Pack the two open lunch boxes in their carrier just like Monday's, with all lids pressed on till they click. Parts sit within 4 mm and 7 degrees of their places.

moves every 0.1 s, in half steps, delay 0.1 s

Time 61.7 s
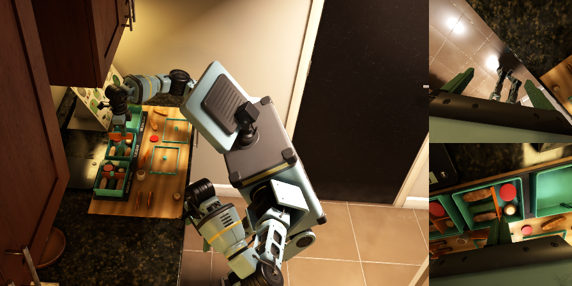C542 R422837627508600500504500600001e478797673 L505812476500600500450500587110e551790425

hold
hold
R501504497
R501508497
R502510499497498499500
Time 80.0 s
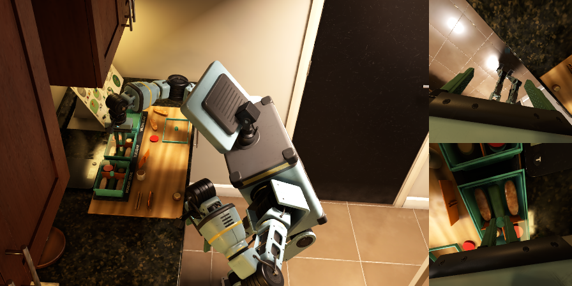C542 R417846623500600500400500505016e476803671 L505812476500600500450500587110e551791425

R500502500502500499514
hold
R502502499
hold
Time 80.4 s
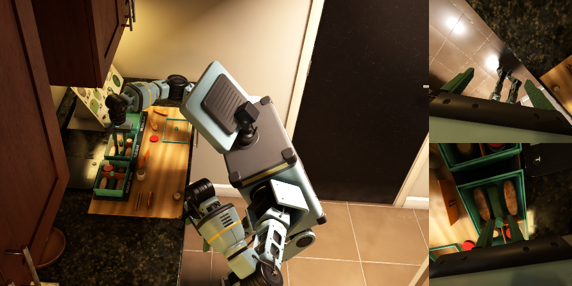C542 R417846623500600501400500505030e476803671 L505812476500600500450500587110e551791425

R502498499
R502482499
R500464504500502500500
R501460532500518500500
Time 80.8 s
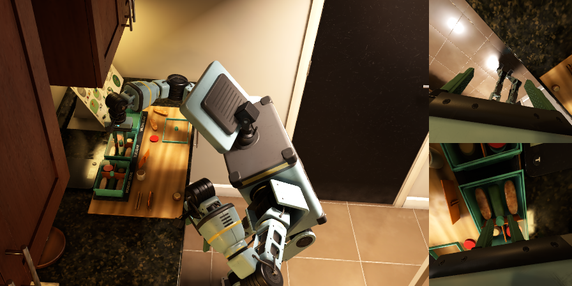C542 R417842623500600501400500505030e476801671 L505812476500600500450500587110e551791425

R502466563500536500500
R505478594498554501500
R505490611498564501503
R506498619500568500500
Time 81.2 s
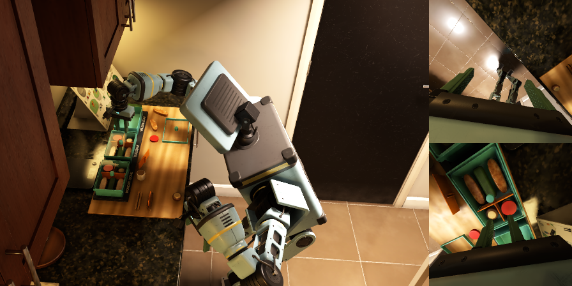C542 R418837641500600500408500540033e483800680 L505812476500600500450500587110e551791425

R505500618500570500500e541498549
R505500618500570500500
R505500618500568500500
R505500618500568500500
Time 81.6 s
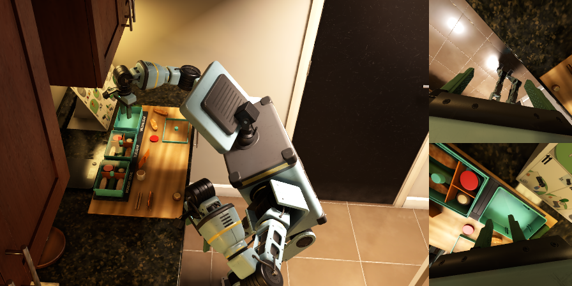C542 R420837667500600500440500580033e491800689 L505812476500600500450500587110e551791425

R505502618502568499503
R505504618502568499500
R504512616500568500500
R504534597500556500500
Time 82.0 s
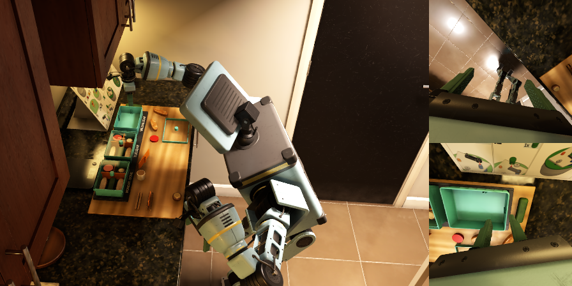C542 R421838692501600500488501599036e496801693 L505812476500600500450500587110e550791425

R502552574500542500500
R499552539501524502500
R500540511
R500520500
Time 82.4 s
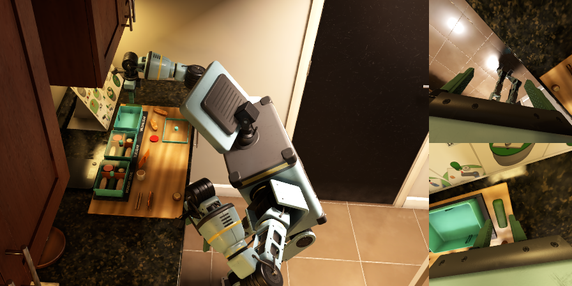C542 R421848702500600500508500600036e498805695 L505812476500600500450500587110e550791425

R500506500
hold
hold
R504510499
R506522500499502498500
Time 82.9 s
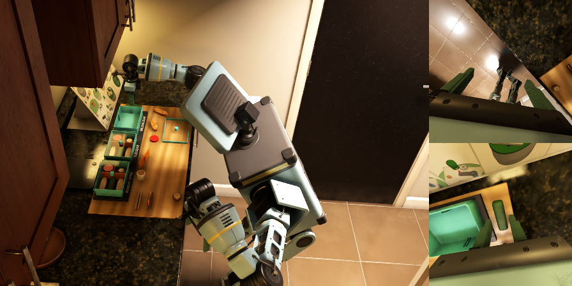C542 R422849702500600500508500600036e498805696 L505812476500600500450500587110e550791425

R504536500
R500544500
R500536500
R500522500
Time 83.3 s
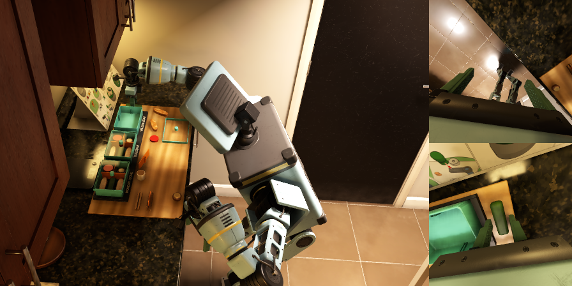C542 R422857702501600500509500600036e499808696 L505812476500600500450500587110e550791425

R500510500
hold
hold
R500500500500500500486
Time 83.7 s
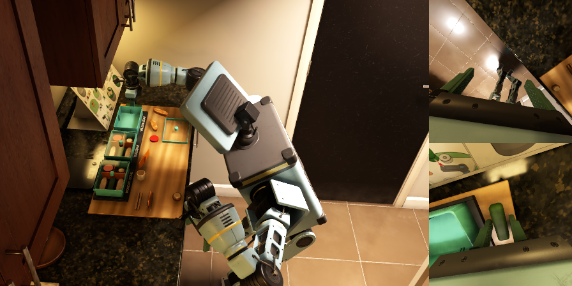C542 R422859702501600500509500600036e499808696 L505812476500600500450500587110e550791425

hold
hold
hold
hold
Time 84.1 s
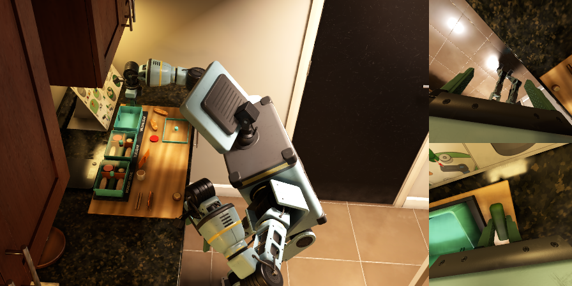C542 R422859702501600500509500600023e499808696 L505812476500600500450500587110e550791425

hold
R500484500
R500464500e502480499
R500438500
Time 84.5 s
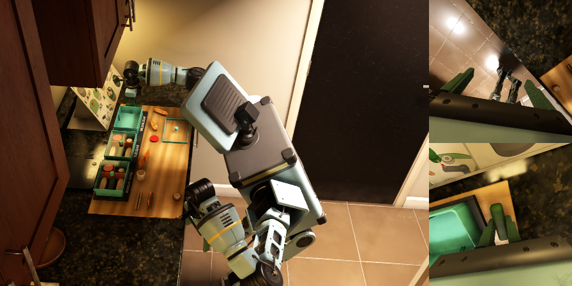C542 R422855702500600500509500600023e499807696 L505812476500600500450500587110e550791425

R501424497502496499500
R499438481502480499500
R497460463500458500500
R497480450500440500500
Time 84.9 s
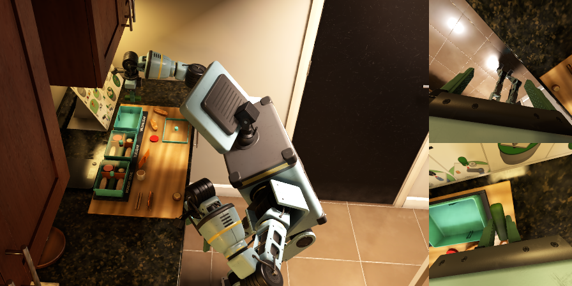C542 R422843698501600500493500600023e497802695 L505812476500600500450500587110e550791425

R498490441500430500500
R498496437500428500500
R495498436500426500500
R495500436500426500500
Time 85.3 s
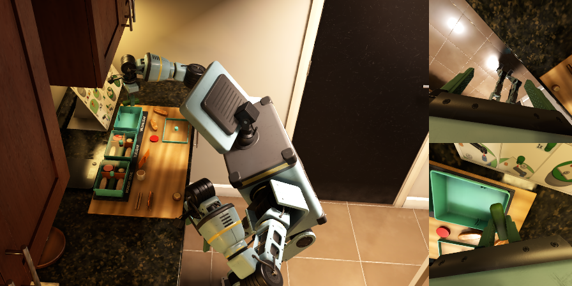C542 R421841685500600500444500583023e496802694 L505812476500600500450500587110e550791425

R496500437500426500500
R496500437500426500500
R496502437500426500500e484496487
R497506439499430498500e486496486
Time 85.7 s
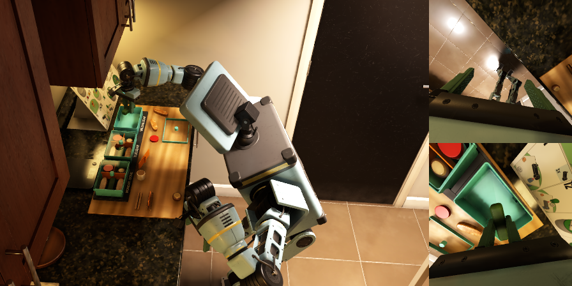C542 R420841672500600501409500540023e493802691 L505812476500600500450500587110e550791425

R497510446497436499500e487498488
R498516460497452499500
R498516477500472500500
R500508487500488500500
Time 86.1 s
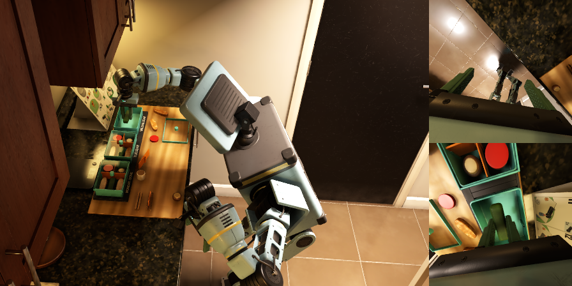C542 R420844663501600500400501506023e491803689 L505812476500600500450500587110e551791425

R500502496500496500500
R500500500
hold
R501502502
R499512503500502500500
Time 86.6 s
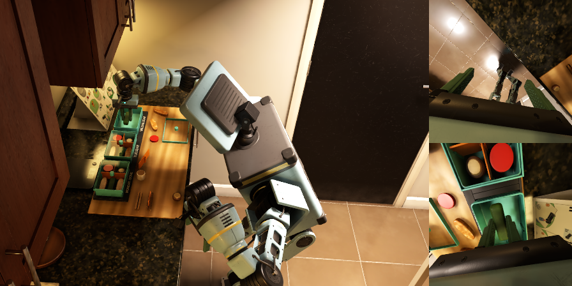C542 R420845662501600500400501504023e491803689 L505812476500600500450500587110e551791425

R499526503500504500500
R499544503
R498552501
R500544500
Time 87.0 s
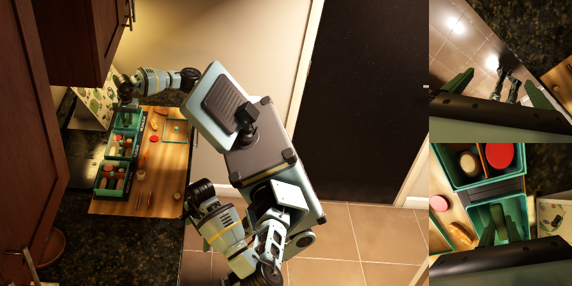C542 R419853663501600500400501505023e491806690 L505812476500600500450500587110e551791425

R500526500
R500512500
hold
hold
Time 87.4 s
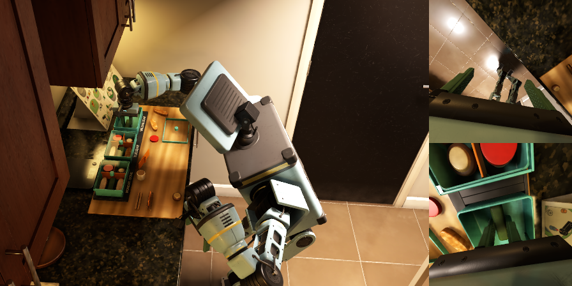C542 R419857663501600500400501505023e491807690 L505812476500600500450500587110e551791425

hold
R500500500500500500510
hold
hold
hold
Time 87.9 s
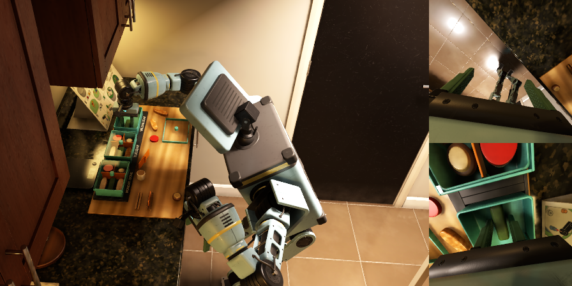C542 R419857663501600500400501505033e491807690 L505812476500600500450500587110e551791425

R500494500
R500482500
R500464500
R500446500
R512442510500504500510
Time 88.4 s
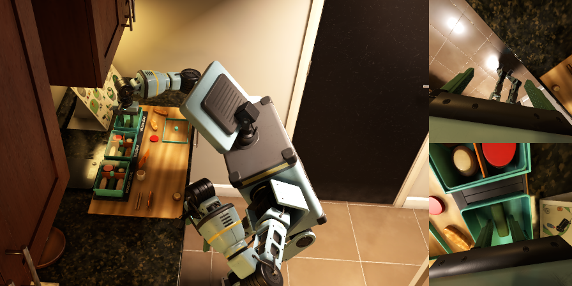C542 R419851663501600500400501505033e491805689 L505812476500600500450500587110e551791425

R536450529500512500500
R563466556500522500518
R585482575500528500500
R598496586500532500522
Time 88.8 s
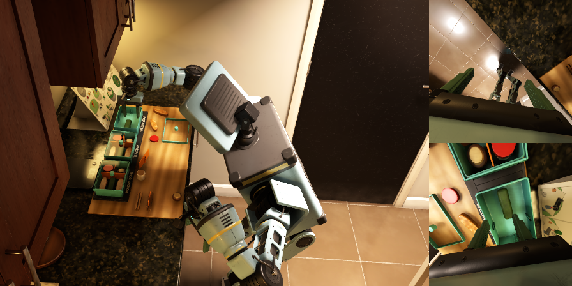C542 R429842671500600500401500517060e502804698 L505812476500600500450500587110e551791425

R602502586500534500500
R596508582500532500518
R586518573499528498500
R562528552499520498500
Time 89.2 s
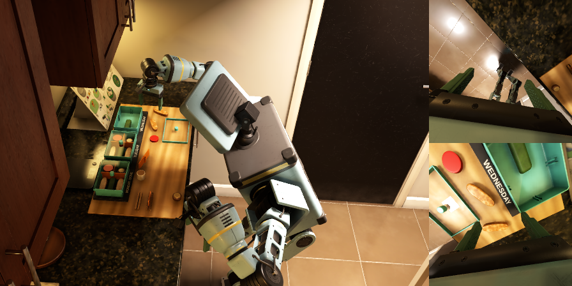C542 R450843689499600500408499540092e525806709 L505812476500600500450500587110e551791425

R529536526499510498500
R507530506
hold
hold
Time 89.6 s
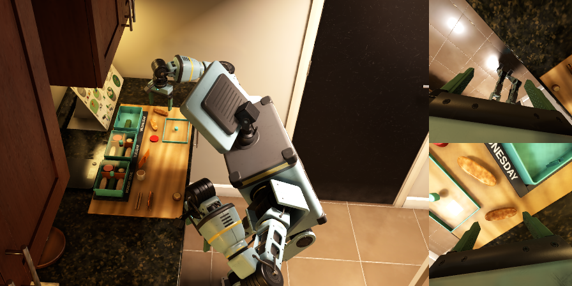C542 R456849694500600500411501546092e530807710 L505812476500600500450500587110e551791425

R500500500
hold
R498506501
R499514503
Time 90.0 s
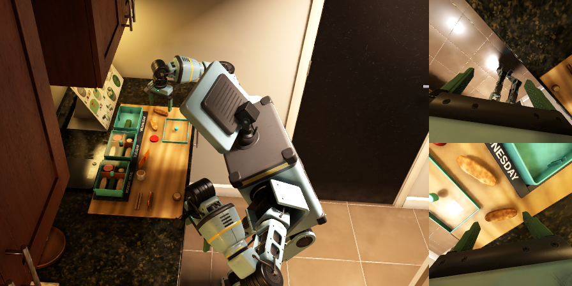C542 R456849694501600500411501546092e530807710 L505812476500600500450500587110e551791425

R501528502
R501540502
R500540500
R500530500
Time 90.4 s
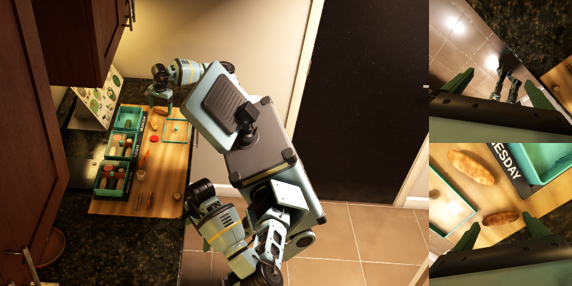C542 R456857694501600500411501546092e531808710 L505812476500600500450500587110e551791425

R500516500
hold
hold
R500500500500500500497
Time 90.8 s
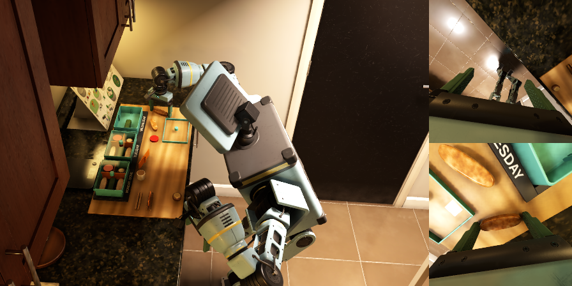C542 R456859694500600500411501546092e531808710 L505812476500600500450500587110e551791425

R500500500500500500496
hold
R500500500500500500497
hold
